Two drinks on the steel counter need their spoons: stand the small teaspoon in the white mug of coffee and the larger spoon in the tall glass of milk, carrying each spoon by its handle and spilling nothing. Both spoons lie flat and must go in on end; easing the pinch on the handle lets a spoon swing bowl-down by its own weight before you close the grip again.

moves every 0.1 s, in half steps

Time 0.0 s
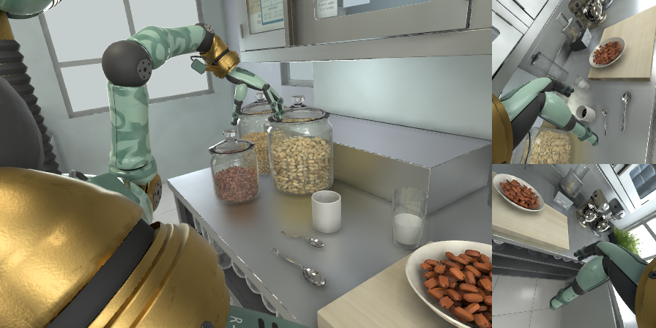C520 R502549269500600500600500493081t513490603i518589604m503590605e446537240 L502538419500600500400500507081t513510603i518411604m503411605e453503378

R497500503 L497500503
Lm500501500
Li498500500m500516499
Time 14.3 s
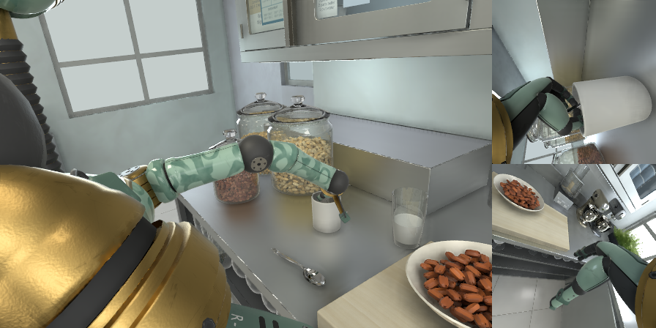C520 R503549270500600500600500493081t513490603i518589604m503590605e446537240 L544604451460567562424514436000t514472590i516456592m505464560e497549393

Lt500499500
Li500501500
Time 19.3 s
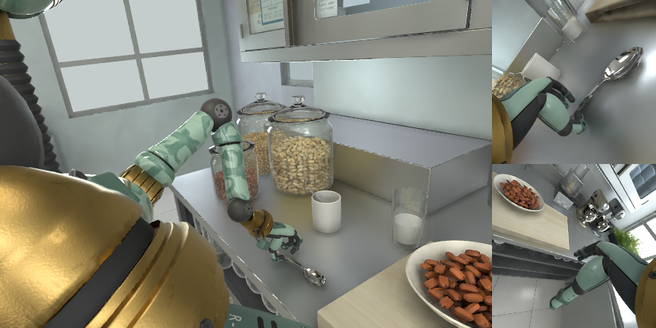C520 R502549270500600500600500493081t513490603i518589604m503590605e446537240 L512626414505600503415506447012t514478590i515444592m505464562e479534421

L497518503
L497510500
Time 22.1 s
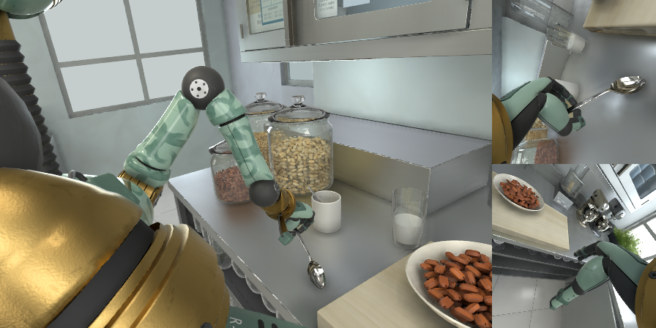C520 R502549269500600500600500493081t513490603i518589604m503590605e446537240 L519603405485591538414507450002t514473590i515453592m505463559e479515387

L515472471521498515500
L513480474520500514500
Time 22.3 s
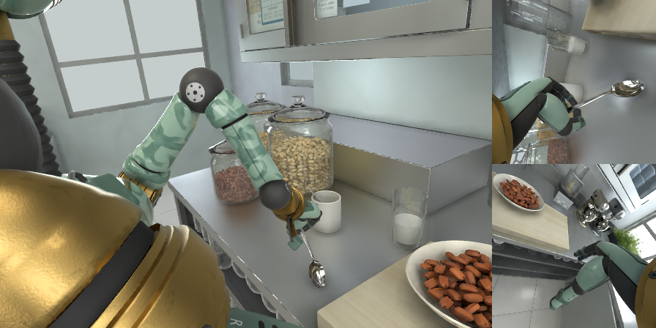C520 R503549269500600500600500493081t513490603i518589604m503590605e446537240 L520600401480587545414506450002t514473590i515453592m505463559e479515381

L513486477520500514500
L511486480521500515500
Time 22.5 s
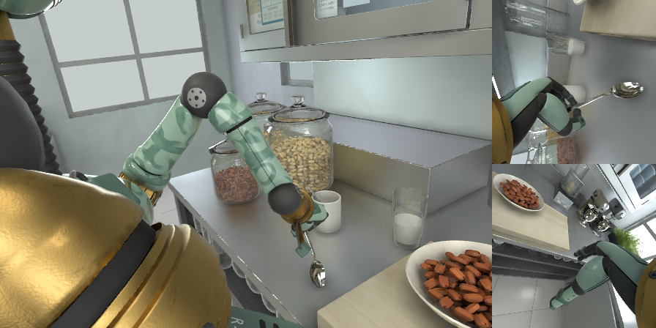C520 R503549269500600500600500493081t513490603i518589604m503590605e446537240 L522598399475582552413505450002t514473590i515453592m505463559e480517378

L508484483520500514500
L503480490512500507500
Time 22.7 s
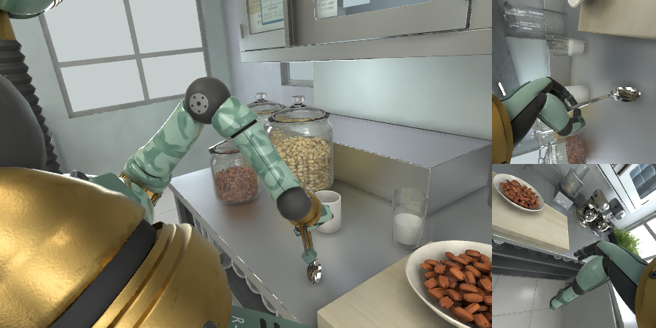C520 R503549269500600500600500493081t513490603i518589604m503590605e446537240 L523596397472577557413505451002t514473590i515453592m505463559e482519375

L501480496
L500486500
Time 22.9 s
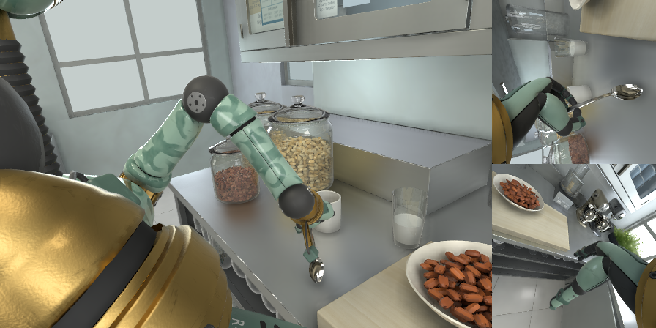C520 R503549269500600500600500493081t513490603i518589604m503590605e446537240 L523594396472576558413505451002t514473590i515453592m505463559e481518375

hold
hold
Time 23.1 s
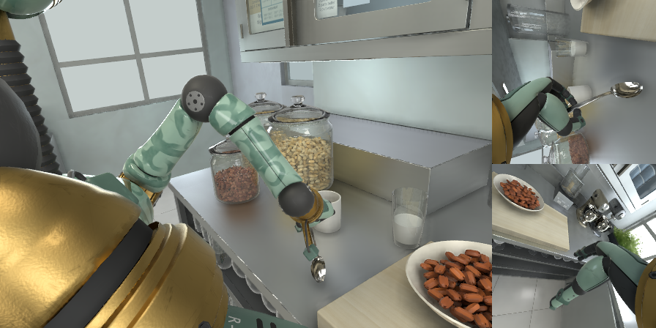C520 R502549270500600500600500493081t513490603i518589604m503590605e446537240 L523593396472576558413505451002t514473590i515453592m505463559e481518375

hold
hold
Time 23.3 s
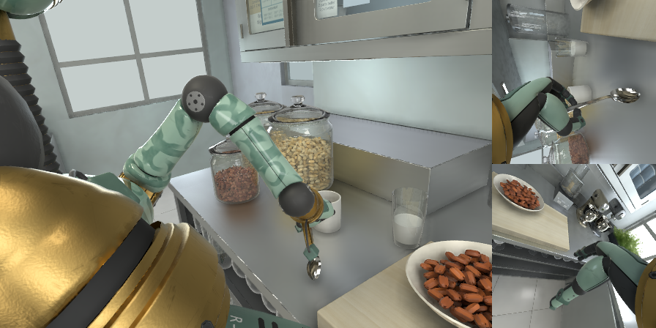C520 R502549270500600500600500493081t513490603i518589604m503590605e446537240 L523593397472576558413505451002t514473590i515453592m505463559e481518375

hold
hold
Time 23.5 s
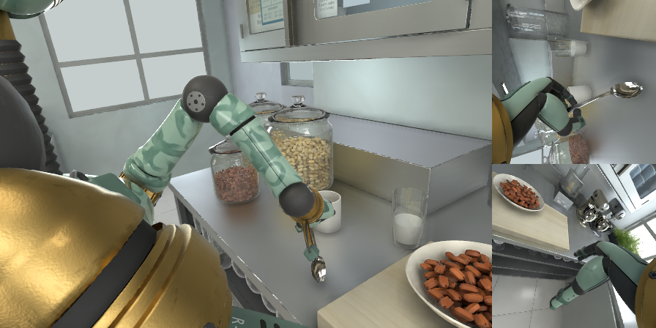C520 R503549269500600500600500493081t513490603i518589604m503590605e446537240 L523594396472576558413505451002t514473590i515453592m505463559e481518375

L496502505
hold
